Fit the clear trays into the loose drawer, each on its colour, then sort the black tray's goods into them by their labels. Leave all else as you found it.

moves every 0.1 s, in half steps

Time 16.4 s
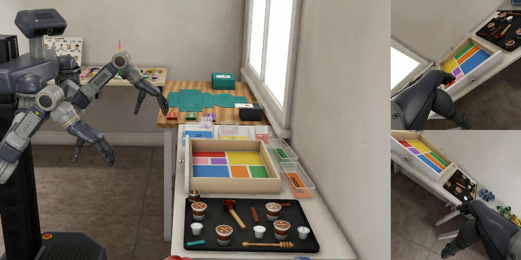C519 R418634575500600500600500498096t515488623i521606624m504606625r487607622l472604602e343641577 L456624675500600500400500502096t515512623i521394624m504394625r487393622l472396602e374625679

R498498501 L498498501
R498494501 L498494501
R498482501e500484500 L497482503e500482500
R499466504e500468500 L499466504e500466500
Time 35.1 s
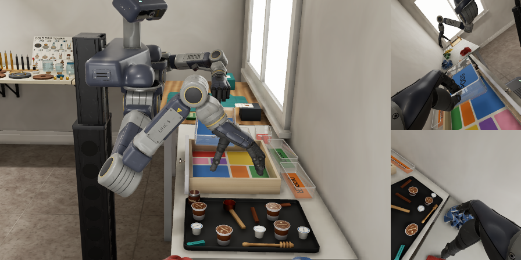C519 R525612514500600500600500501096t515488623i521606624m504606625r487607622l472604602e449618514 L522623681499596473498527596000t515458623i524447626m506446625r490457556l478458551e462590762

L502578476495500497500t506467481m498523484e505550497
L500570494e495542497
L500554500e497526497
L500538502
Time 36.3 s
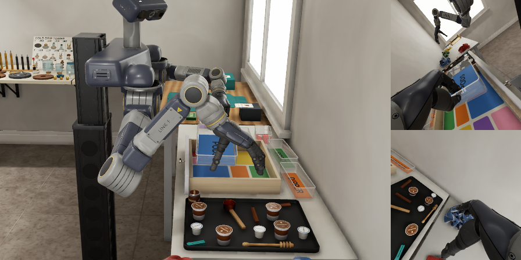C519 R525612514500600500600500501096t515488623i521606624m504606625r487607622l472604602e449618514 L522639679500596471497529596000t515458623i524447626m506446625r490457556l478458551e462600762

L493536504498494501500
L493546504498492501500e483524496
L493550504498494501500e484522496
L493552502498496501500
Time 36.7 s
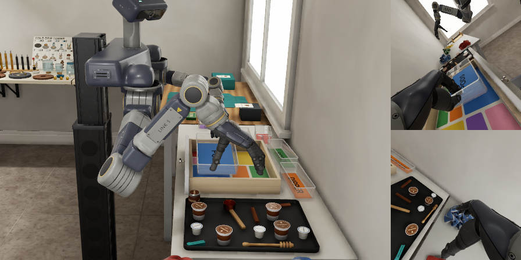C519 R525612514500600500600500501096t515488623i521606624m504606625r487607622l472604602e449618514 L521650679500595470493530595000t515458623i524447626m506446625r490457556l478458551e458604761

L490550499
L484544500
L480538499
L484536492e493512496
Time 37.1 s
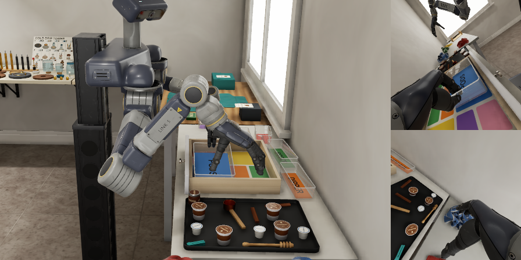C519 R525612514500600500600500501096t515488623i521606624m504606625r487607622l472604602e449618514 L519659679500595470492530595000t515458623i524447626m506446625r490457556l478458551e455611759

L491536485
L497536487
L498534491
L496530493
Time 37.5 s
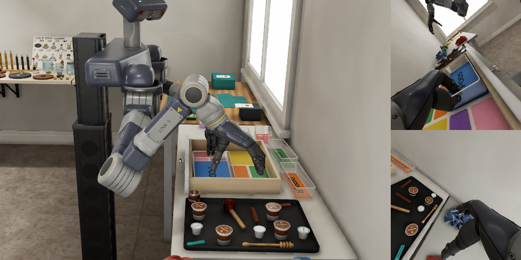C519 R525612514500600500600500501096t515488623i521606624m504606625r487607622l472604602e449618514 L518668677500595470492530595000t515459623i524448626m506447624r490457556l478458551e456614758

L493526494
L495514497
hold
hold
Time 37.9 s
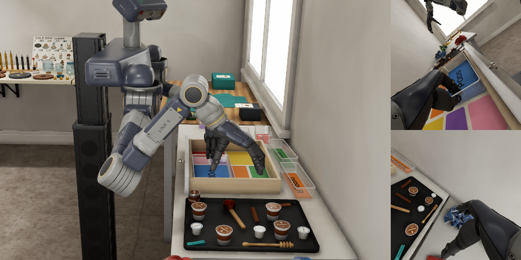C519 R525612514500600500600500501096t515488623i521606624m504606625r487607622l472604602e449618514 L517671676500595470492530595000t515459623i524448626m506447624r490457556l478458551e455616757

hold
L498500500
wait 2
L498500500t503482493i497512495m499512493
Lt499500500i500501500m500501500
Lt500501500i500498500m500499500
Lt500502500i500498500m500497500
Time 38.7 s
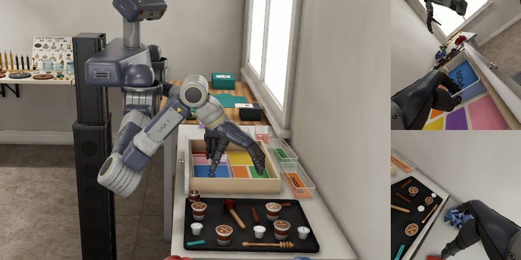C519 R525612514500600500600500501096t515488623i521606624m504606625r487607622l472604602e449618514 L517671676500595470492530595001t515461624i525446626m506445625r490457556l478458551e455617757

Lt500503499i500496499m500497499
Lt500506500i501492499m500494500r500501502l500501501
Lt500507500i499493499r500500504l500500503
Lt500504501i499496500r500501503l500501504
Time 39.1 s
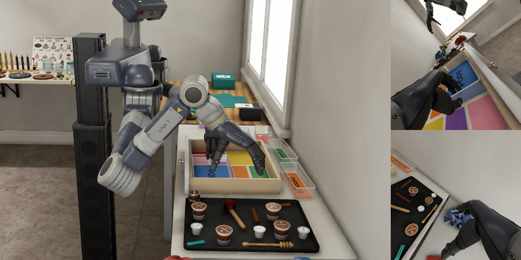C519 R525612514500600500600500501096t515488623i521606624m504606625r487607622l472604602e449618514 L517671676500595470492530595014t515467624i524439625m506439625r490458559l478459553e455617757

Lr500502506
Ll501503504
Lr500501505l501502503
Lr500500502l501501503
Lr500500502
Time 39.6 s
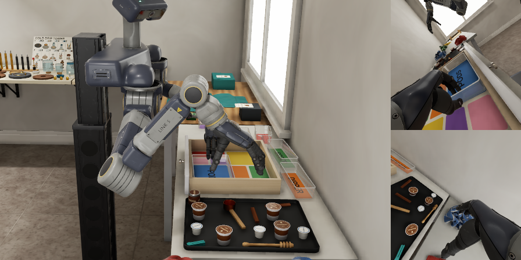C519 R525612514500600500600500501096t515488623i521606624m504606625r487607622l472604602e449618514 L517671676500595470492530595015t515468624i524438625m506438625r490460565l479461559e455617757

hold
hold
L500500502
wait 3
Lt500495500i500504500m500504500
hold
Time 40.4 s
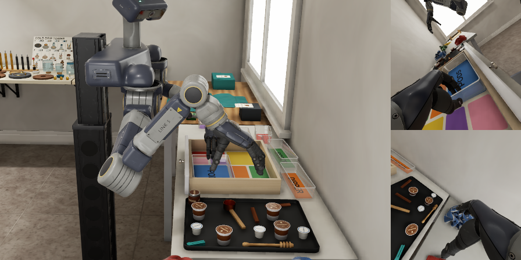C519 R525612514500600500600500501096t515488623i521606624m504606625r487607622l472604602e449618514 L517671676500595470492530595010t515465624i524440625m506440625r490460566l479461559e455617757

Li500505500m500504500
Lt500496500i500505500m500504500
Lt500496500i500505500m500504500
Lt500496500i500505500m500505500
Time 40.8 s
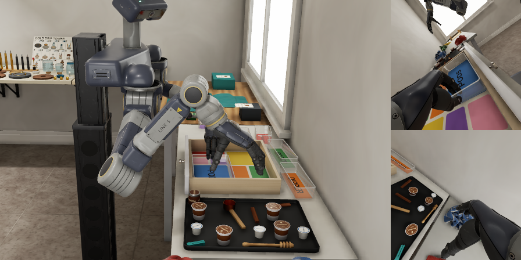C519 R525612514500600500600500501096t515488623i521606624m504606625r487607622l472604602e449618514 L517671676500595470492530595001t515461625i524446626m506444626r490460566l479461559e455617757

L498500501t500499500i499501500m501500500
Lt502484494i498508497m500507496r500500498l500499499
Lt504469484i496515492m499514491r500500497l501499498
Lt506461476i495520489m498519488r500500497l501500497
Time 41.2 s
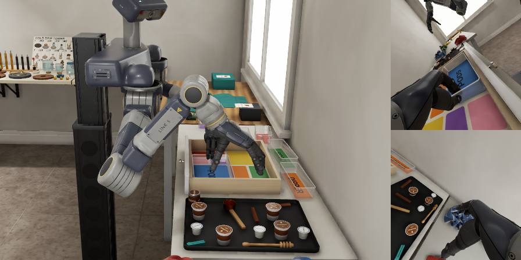C519 R525612514500600500600500501096t515488623i521606624m504606625r487607622l472604602e449618514 L517671676500595470492530595000t515458624i524447625m507446625r490460564l479460558e455617757

Lt506463477r500500497l501500497
L497498497500504500500t506463478i495521490m497520489r500500497
Lt506464478m498520488r500500497l500500498
L497498497500502500500r500500497l500500498
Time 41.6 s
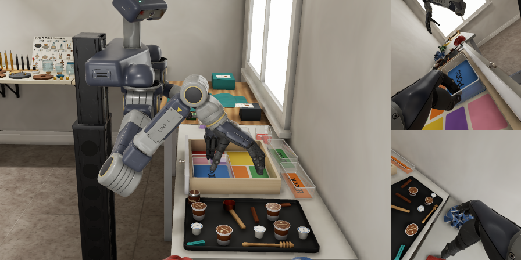C519 R525612514500600500600500501096t515488623i521606624m504606625r487607622l472604602e449618514 L517671676500595470494530595000t515458623i523447625m506446625r490460560l479461555e456617757

hold
Li496521489r500499497l500499498
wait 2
Lt503480491i498511495m499510495
Lt500499500i499500500m500501500r500501501l500501501
Lt500501500i499498500m500499500
Lt500502500i500497500m501497500r500500501
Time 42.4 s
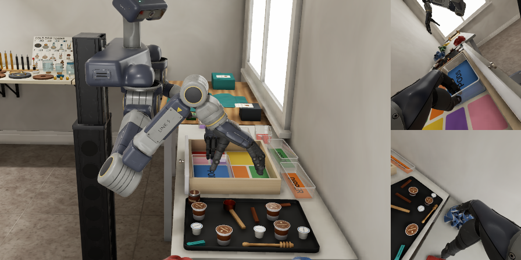C519 R525612514500600500600500501096t515488623i521606624m504606625r487607622l472604602e449618514 L517671676500595470494530595000t514460624i523446626m505446625r490460558l478460553e456617757

Lt500502500i500496500m500496500
L498500500t501505500i500493500m500494500r500500502l501500501
Lt501506500r500500503l501500502
Li501497500r500500504
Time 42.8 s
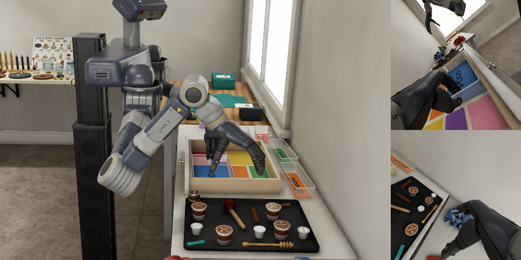C519 R525612514500600500600500501096t515488623i521606624m504606625r487607622l472604602e449618514 L517671676499595470494530595012t515466624i523439625m506439625r490460560l479461554e456617757

Ll500500503
Lm501500500r500500502l500500503
Lr500500502l500500503
Lr500500502
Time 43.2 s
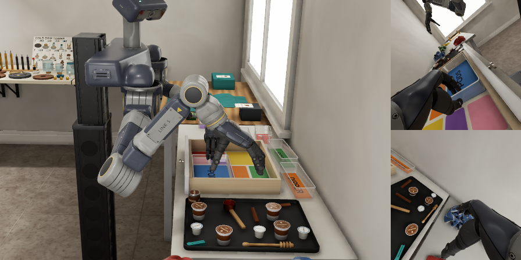C519 R525612514500600500600500501096t515488623i521606624m504606625r487607622l472604602e449618514 L517671676500595470494530595015t515468624i524439625m507439625r490460564l479461558e456617757

Lr500500502l500500502
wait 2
Le497508497
Le485536484
Le476556473
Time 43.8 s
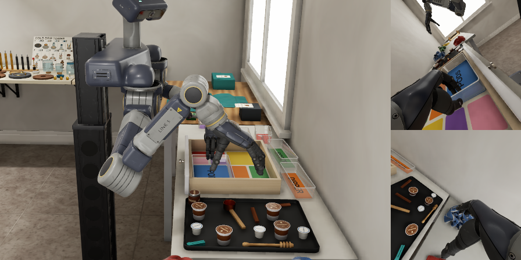C519 R525612514500600500600500501096t515488623i521606624m504606625r487607622l472604602e449618514 L517671676499595470494530595015t515468624i524439625m507439625r490460566l478461560e455620756

Le476562465
Le479562462
Le482562456
Le485560453
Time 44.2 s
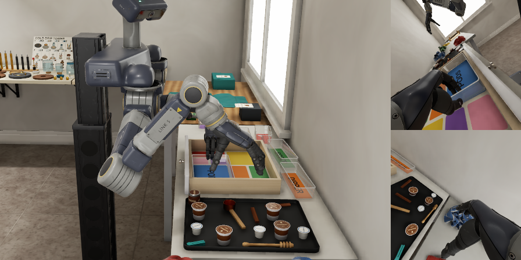C519 R525612514500600500600500501096t515488623i521606624m504606625r487607622l472604602e449618514 L517671676500595470494530595015t515468624i524439625m507439625r490460566l478461560e449634747

Le489552454
hold
Le500510492
hold
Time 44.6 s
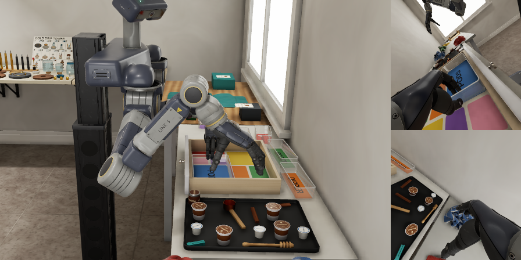C519 R525612514500600500600500501096t515488623i521606624m504606625r487607622l472604602e449618514 L517671676500595470494530595015t515468624i524439625m507439625r490460566l478461560e448641741

hold
L498496501
L499476504
L500454508500496498500t500501500i500499500m500499500
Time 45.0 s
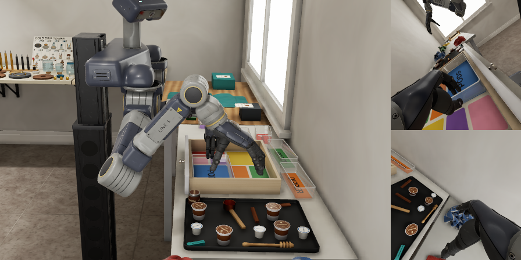C519 R525612514500600500600500501096t515488623i521606624m504606625r487607622l472604602e449618514 L517669676500595470494530595015t515468624i524439625m507439625r490460566l478461560e448641741

L503446530502484499500
L507452555504472501500
L510472568506466501500
L513490571506464501500
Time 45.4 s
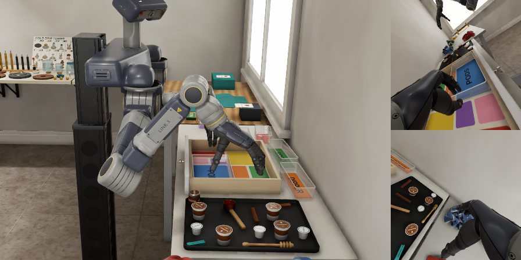C519 R525612514500600500600500501096t515488623i521606624m504606625r487607622l472604602e449618514 L519660686505596474477527593016t515469624i524438625m507438625r490460566l478461560e442638743

L512498573506464501500e457490497
L513500571506464501500e462488496
L510500558504470501500e473496493
L509498546504478501500e500548452
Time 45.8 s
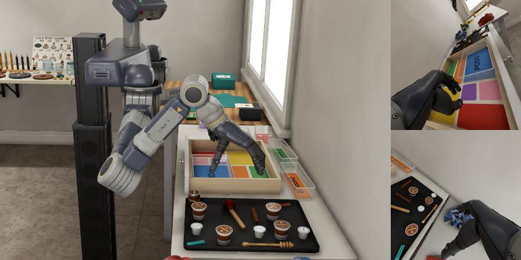C519 R525612514500600500600500501096t515488623i521606624m504606625r487607622l472604602e449618514 L522660701510597479453523585016t515469624i524438625m507438625r490460566l478461560e434636742

L506500541504480501500e521580425
L506502543503476503500e520560437
L508500558505470503500e514534460
L511498569505466503500e510518478
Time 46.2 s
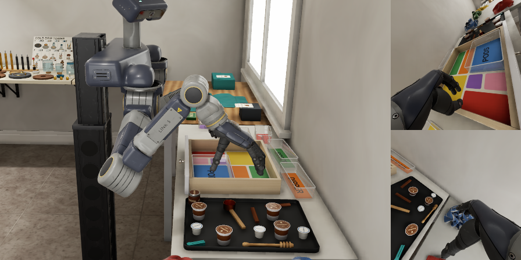C519 R525612514500600500600500501096t515488623i521606624m504606625r487607622l472604602e449618514 L524660712512598484437520575016t515469624i524438625m507438625r490460566l478461560e438649729

L512500573505464503500e510514484
L514500574505464503500e518514484
L515498572503462503500e525516484
L513498571503462505500e528514486
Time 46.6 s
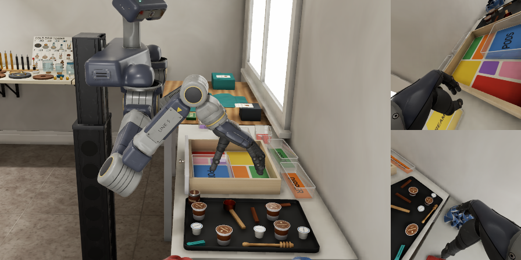C519 R525612514500600500600500501096t515488623i521606624m504606625r487607622l472604602e449618514 L527660726512599490420516558016t515469624i524438625m507438625r490460566l478461560e442652725

L513498571505464505500e529512491
L514500574505464505500e530508495
L514500574503462505500e529504499
L513498571503462505500e521498507
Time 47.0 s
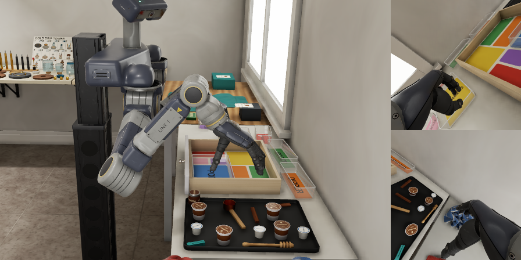C519 R525612514500600500600500501096t515488623i521606624m504606625r487607622l472604602e449618514 L531660745510599495405511530016t515469624i524438625m507438625r490460566l478461560e449654724

L513498571503464505500e512490519
L514500574503464505500
L514498574503462505500
L514498574503462505500
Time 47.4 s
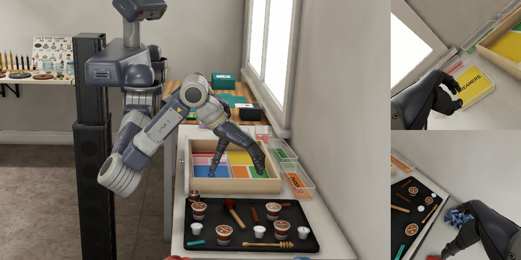C519 R525612514500600500600500501096t515488623i521606624m504606625r487607622l472604602e449618514 L534660761506600499400506502016t515469624i524438625m507438625r490460566l478461560e451651730

L514498574501464504500
L515498572501464504500
L515500572500462506500
L512502567501466504500e515476529
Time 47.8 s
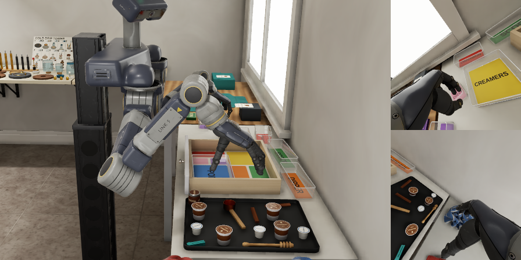C519 R525612514500600500600500501096t515488623i521606624m504606625r487607622l472604602e449618514 L538660778501600500404501473016t515469624i524438625m507438625r490460566l478461560e456646736

L510506552500474502500
L506508533500484502500
L500504515
L497500503502498500500
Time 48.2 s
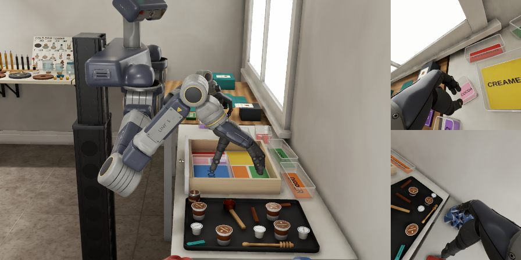C519 R525612514500600500600500501096t515488623i521606624m504606625r487607622l472604602e449618514 L540661786500600500408499461016t515469624i524438625m507438625r490460566l478461560e458643739

hold
hold
hold
hold
L500514500t500499500i500501500
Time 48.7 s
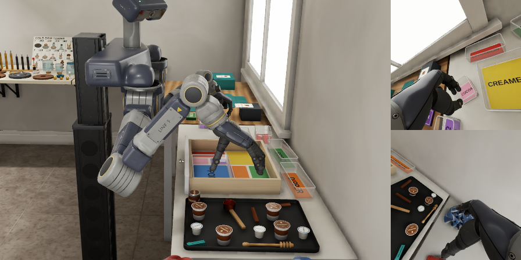C519 R525612514500600500600500501096t515488623i521606624m504606625r487607622l472604602e449618514 L539661786499600500408500460016t515469624i524438625m507438625r490460566l478461560e458644739

L502530499
L502538499499498498500
L500538498
L498536500m500501500
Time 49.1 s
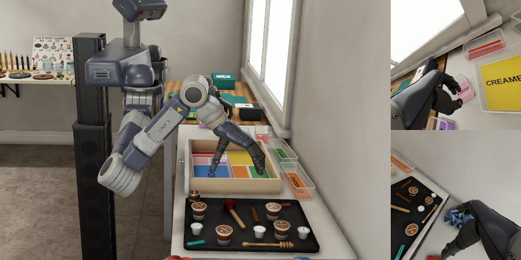C519 R525612514500600500600500501096t515488623i521606624m504606625r487607622l472604602e449618514 L540669785500600500409500460015t515468624i524439625m507438625r490460566l478461560e457647735

L498532501
L498518501
hold
hold
Lt500497500i500504500m500504500
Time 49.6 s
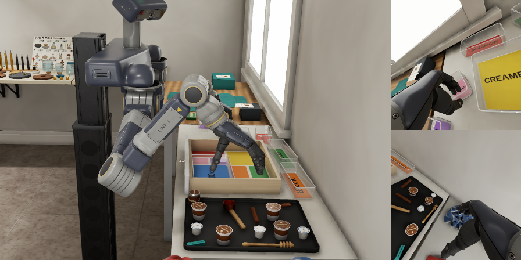C519 R525612514500600500600500501096t515488623i521606624m504606625r487607622l472604602e449618514 L540673785500600500409500459015t515468624i524439625m507439625r490460566l478461560e457648734

Lt500496500i500505500m500505500
Lt500496500i500505500m500505500
Lt500496500i500506500m500505500
Lt500496500i500506500m500505500
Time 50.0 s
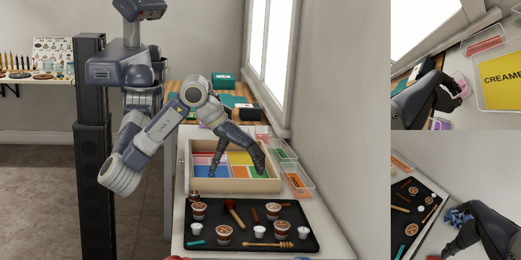C519 R525612514500600500600500501096t515488623i521606624m504606625r487607622l472604602e449618514 L540673785500600500409500459004t515464624i524445626m507445625r490460566l478461560e457648734

Lt500496500i500505500m500505500
Lt500499500i499502500m500501500
Lt502484494i497508496m499507496r500499499l501500499
Lt504469485i496515492m498514491r500500497l501500497
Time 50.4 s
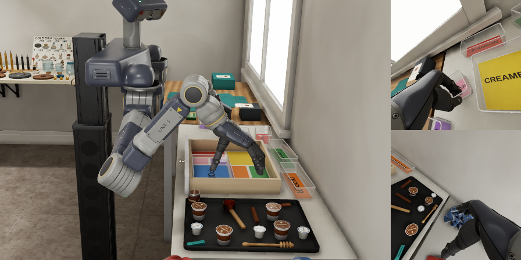C519 R525612514500600500600500501096t515488623i521606624m504606625r487607622l472604602e449618514 L540673785500600500409500459000t515462624i523448626m507447625r490460565l479461559e457648734

Lt506460476i495520489m498519488
Lt506462477r500500497l500500497
L498496500t506461477m497519488r500500497
L498474500i494520490l500500498
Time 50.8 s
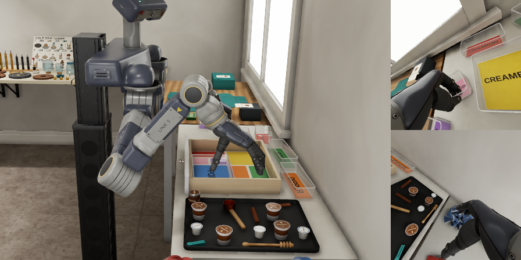C519 R525612514500600500600500501096t515488623i521606624m504606625r487607622l472604602e449618514 L540673785501600500409500460000t515460624i523449625m506448625r491460561l479461556e457648734

L498448500r500500497l501499498
L498418493500506500500e502472533
L494404482500512500500t506462478r499499497l500499498e500466539
L486416466500522500500
